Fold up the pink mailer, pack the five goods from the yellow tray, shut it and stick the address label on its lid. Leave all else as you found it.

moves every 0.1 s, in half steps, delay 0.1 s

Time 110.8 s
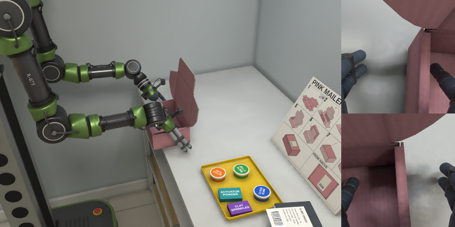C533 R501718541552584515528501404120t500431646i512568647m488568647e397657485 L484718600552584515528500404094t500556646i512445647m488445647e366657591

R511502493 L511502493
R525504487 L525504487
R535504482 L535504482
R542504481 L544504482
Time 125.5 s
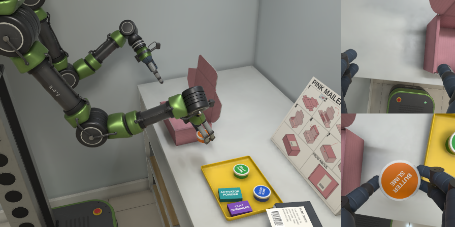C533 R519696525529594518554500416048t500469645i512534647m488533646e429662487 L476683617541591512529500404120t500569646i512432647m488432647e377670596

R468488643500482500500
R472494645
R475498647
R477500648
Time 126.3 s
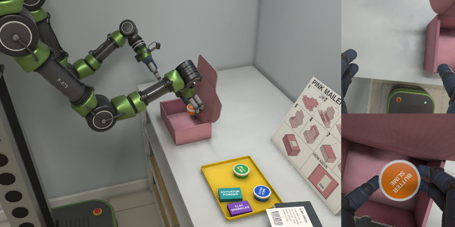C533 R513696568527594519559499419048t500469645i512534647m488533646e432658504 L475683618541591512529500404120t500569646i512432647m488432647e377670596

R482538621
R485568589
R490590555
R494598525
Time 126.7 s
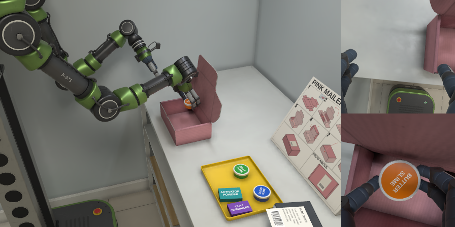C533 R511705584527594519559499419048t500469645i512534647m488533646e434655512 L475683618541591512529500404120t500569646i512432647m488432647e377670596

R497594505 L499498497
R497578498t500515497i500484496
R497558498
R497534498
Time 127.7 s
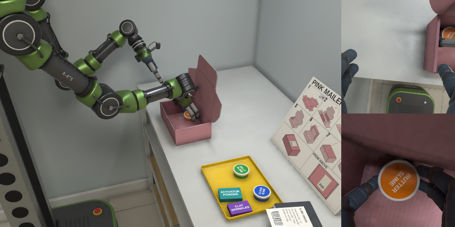C533 R511720585528594519559499419048t500467645i512533646m488532646e435654513 L476683618541591512529500404120t500569646i512432647m488432647e377670596

Rt500501500i500500501m500500501
Rt500499500i500502500m500502500
Rt500498500i500503500m500503500
Rt500497500i500504500m500504500
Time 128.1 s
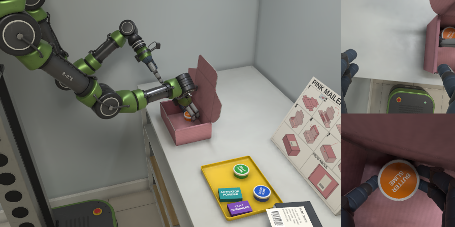C533 R511720585528594519559499419053t500465645i512536647m488533646e435654513 L476683618541591512529500404120t500569646i512432647m488432647e377670596

Rt500497500m500504500
Ri500501500m500505501
Rm500505501
Rm500506501
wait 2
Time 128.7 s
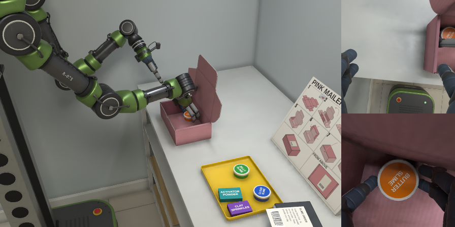C533 R511720585528594519559499419058t500462645i512538647m488536646e435654513 L476683618541591512529500404120t500569646i512432647m488432647e377670596

Rm500505500
R498482499
R498450499
R500412496t500499500m500501500
R501382487m500499500
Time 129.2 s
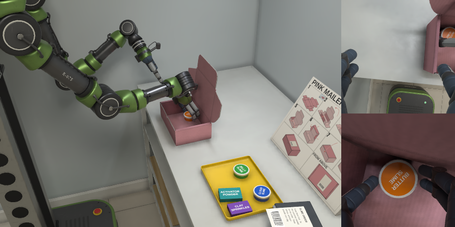C533 R511714585528594520559499419060t500462645i512538647m488540646e434654512 L476683618541591512529500404120t500569646i512432647m488432647e377670596

R502382459m500498500
R507406420
R512438385
R515466361
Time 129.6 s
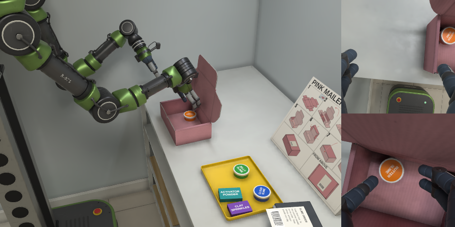C533 R512699576528594520559499419060t500461645i512538647m488539646e433657507 L475683618541591512528500404120t500569646i512432647m488432647e377670596

R517482351
R516492345
R516494345
R515494347
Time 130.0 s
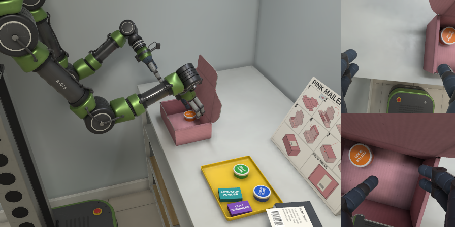C533 R515697553528594520559500419060t500461645i512538647m488539646e430661498 L476683617541591512528500404120t500569646i512432647m488432647e377670596

R522496349500504500500
R536498353500508500500
R557504361499516502500
R575508370499524502500
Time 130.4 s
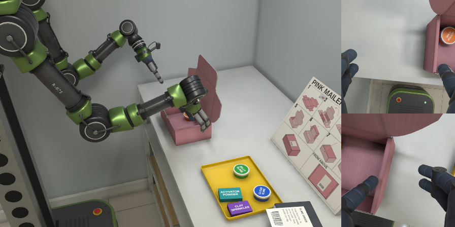C533 R520697530528594520556500417060t500461645i512538647m488539646e430661490 L476683617541591512528500404120t500569646i512432647m488432647e377670596

R591510380497530501500
R596510386498534499500
R600510388498536499500
R601510389498536499500
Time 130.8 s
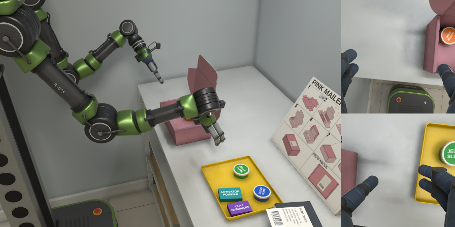C533 R534699512530594514542500409060t500461645i512538647m488539646e439657484 L476683617541591512529500404120t500569646i512432647m488432647e377670596

R601510389498536499500
R603512390499536497500
R585510407499532497500
R555504438
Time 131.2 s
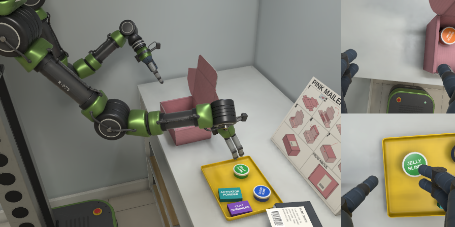C533 R550701495533594508524500403060t500461645i512538647m488539646e450649479 L476683617541591512529500404120t500569646i512432647m488432647e377670596

hold
hold
R499498497
hold
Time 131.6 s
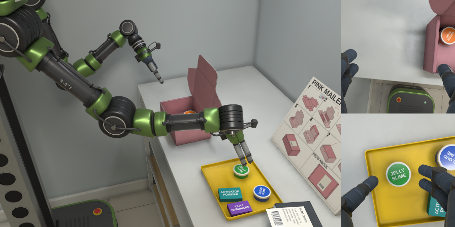C533 R554701491534594506520500402060t500461645i512538647m488539646e452647477 L476683617541591512529500404120t500569646i512432647m488432647e377670596

R499500502500500500500
hold
hold
hold
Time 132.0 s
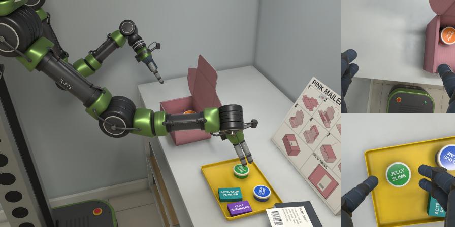C533 R554701491533594506520500402060t500461645i512538647m488539646e452647477 L476683617541591512529500404120t500569646i512432647m488432647e377670596

R494536501t500494500i500506500m500505500
R494572501
R492590502
R494580501i500502500
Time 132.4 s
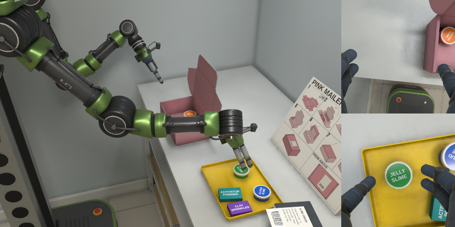C533 R553709491533594507520500402070t500456645i512543647m488543646e452647477 L476683617541591512529500404120t500569646i512432647m488432647e377670596

R497564501
R497550501
R497532501
R496518500
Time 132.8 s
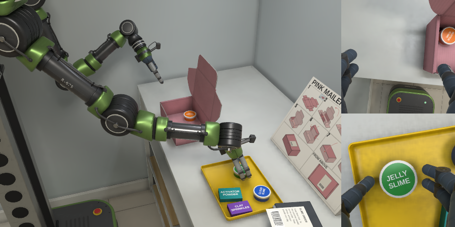C533 R553718491533594507520500402071t500456645i512543647m488543646e454645477 L476683617541591512529500404120t500569646i512432647m488432647e377670596

hold
hold
hold
hold
Rt500505500i500495500m500495500
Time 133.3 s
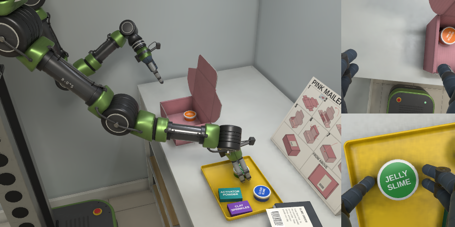C533 R553720491534594506520500402071t500456645i512543647m488543646e454645477 L476683617541591512529500404120t500569646i512432647m488432647e377670596

hold
Rt500505500i500495500m500495500
Rt500505500i500495500m500495500
Rt500505500i500495500m500495500
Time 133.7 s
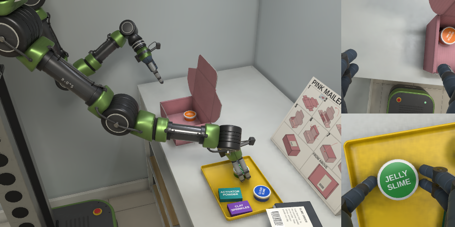C533 R553720491533594506520500402060t500461645i512538647m488538646e454645477 L476683617541591512529500404120t500569646i512432647m488432647e377670596

Rt500505500i500495500m500495500
Rt500505500i500495500m500495500
Rt500499500i500499500m500495500
Rt500499500m500495500
Rt500504499i500497499m500499500
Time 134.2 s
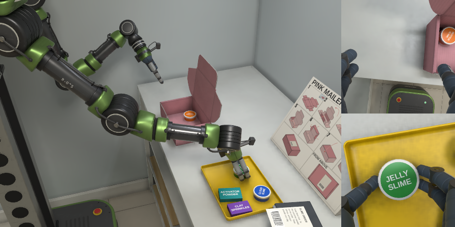C533 R553720491533594506520500402053t500464646i512535647m488533646e454645477 L476683617541591512529500404120t500569646i512432647m488432647e377670596

Rt500512497i500492498m500495499
Rt500519496i500487498m500490498
Rt500519495i500486497m500488497
Rt500517496i500484497m500486497
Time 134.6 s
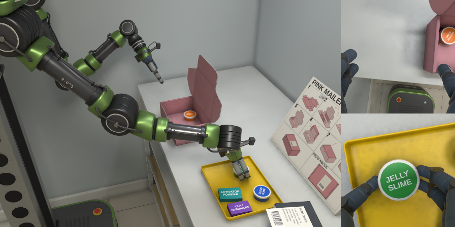C533 R553720491533594506520500402049t500468644i512534647m488532646e454645477 L476683617541591512529500404120t500569646i512432647m488432647e377670596

hold
hold
R497490501
R497478501
R497450501
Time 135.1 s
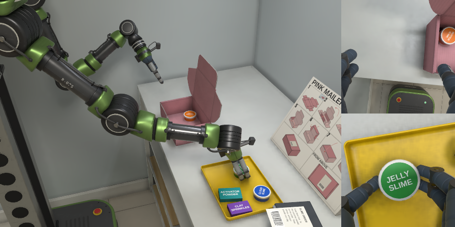C533 R553718491533594506520500402048t500468644i512534647m488532646e454645477 L476683617541591512529500404120t500569646i512432647m488432647e377670596

R499416502
R497410501
R497432501
hold
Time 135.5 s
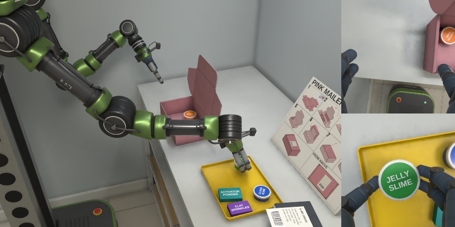C533 R553707491534594506520500402048t500468644i512534647m488532646e452647477 L476683617541591512529500404120t500569646i512432647m488432647e377670596

hold
hold
hold
hold
hold
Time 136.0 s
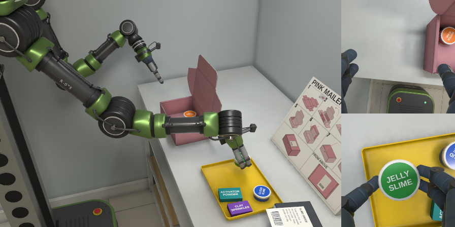C533 R553706491533594506520500402048t500468644i512534647m488532646e452647477 L476683617541591512529500404120t500569646i512432647m488432647e377670596

hold
R497496501
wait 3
R469482528500496500500
R440468555500492500500
R411464576500486500500
R394466585500482500500
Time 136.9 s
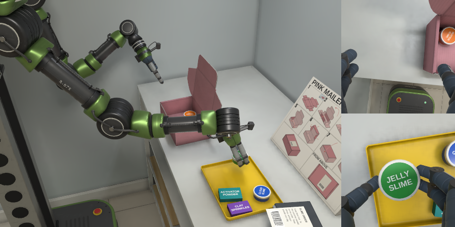C533 R547702497533594508523500403048t500468644i512534647m488532646e445653480 L476683617541591512529500404120t500569646i512432647m488432647e377670596

R385472587500480500500
R383474587500480500500
R383476587500480500500
R383478587500480500500
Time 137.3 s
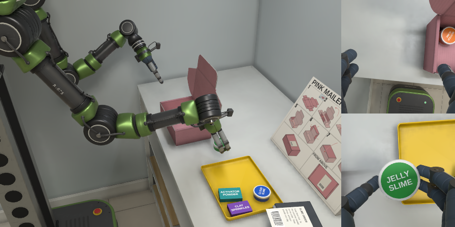C533 R529698511533594511533499406048t500468644i512534647m488532646e432661484 L476683617541591512529500404120t500569646i512432647m488432647e377670596

R387480592501480503500
R393482598501482503500
R407486609502486501500
R422492619500490500500
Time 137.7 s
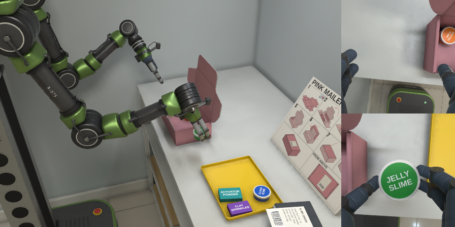C533 R515696524531594513541499409048t500468644i512534647m488532646e421665488 L476683617541591512529500404120t500569646i512432647m488432647e377670596

R437496628
R448498635
R452500639
R454502639
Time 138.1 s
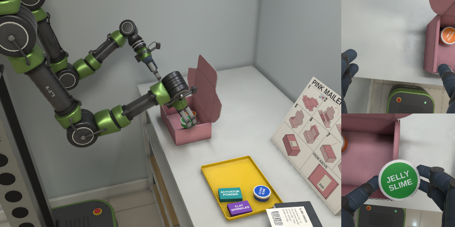C533 R505695544531594514544499410048t500468644i512534647m488532646e417666493 L476683617541591512529500404120t500569646i512432647m488432647e377670596

R456502640
R456504637t500515497
R458518629
R463540613
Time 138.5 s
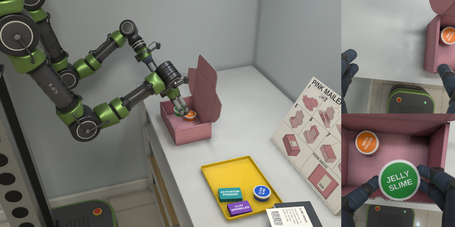C533 R499696565531594514544499410048t500468644i512534647m488532646e418665500 L476683618541591512529500404120t500569646i512432647m488432647e377670596

R473570582
R483592551
R491600523
R494594506
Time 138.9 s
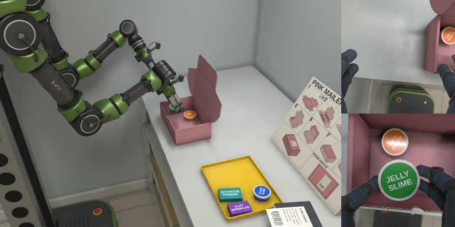C533 R495707579531594514544499410048t500468645i512534647m488532646e417664503 L476683618541591512529500404120t500569646i512432647m488432647e377670596

R496576500
R497554498
R499532497
R499516497
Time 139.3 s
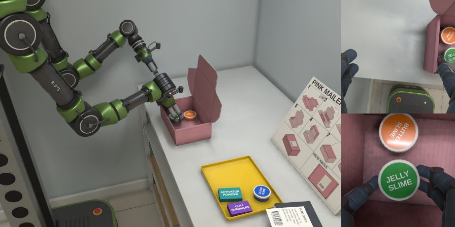C533 R495719579531594514544499410048t500468645i512534647m488532646e416665503 L476683618541591512529500404120t500569646i512432647m488432647e377670596

hold
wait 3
Rt500512498i500488498m500489498
Rt500504499i500496499m500496499
Rt500499500i500501500m500501500
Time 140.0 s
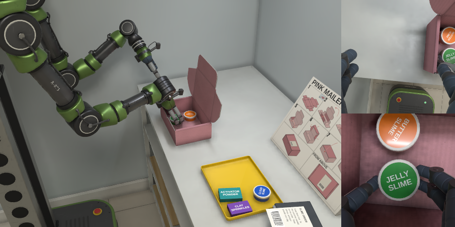C533 R495720579531594514544499410050t500466645i512534647m488532646e416665503 L476683618541591512529500404120t500569646i512432647m488432647e377670596

Rt500498500i500502500m500502500
Rt500497500i500503500m500504500
Rt500497500i500504500m500504500
Rm500504500
Ri500502500m500504500
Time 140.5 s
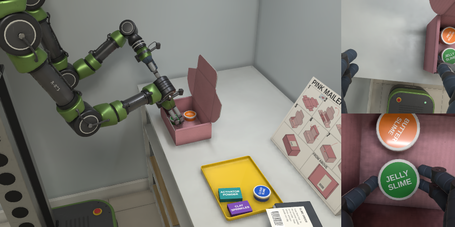C533 R495720579531594514544499410058t500462645i512539647m488537646e416665503 L476683618541591512529500404120t500569646i512432647m488432647e377670596

hold
Rm500503501
R498494499
R498468499
R498434499m500501500
R500398493t500499500
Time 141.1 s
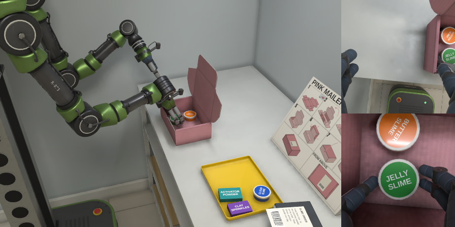C533 R495718579531594514544499410060t500462645i512539647m488539647e416665503 L476683618541591512529500404120t500569646i512432647m488432647e377670596

R504380482m500499500
R514392447t500498501
R526418412
R533452382
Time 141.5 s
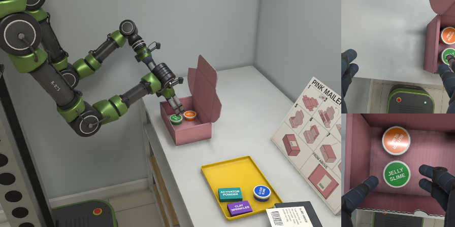C533 R496700573531594515544499410061t500460645i512539647m488538647e417665501 L476683618541591512528500404120t500569646i512432647m488432647e377670596

R538474366
R539488357
R540492355
R541492356
